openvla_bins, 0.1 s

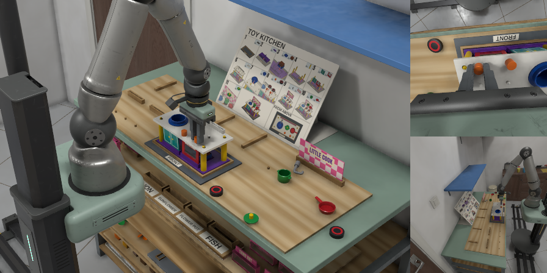R -23 3 1755, 0 84 55, -64 -42 64, 17. Base. Camera 1094, 0 -84 -55

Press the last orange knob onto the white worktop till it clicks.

128 130 129 128 128 128 0 128 128 128
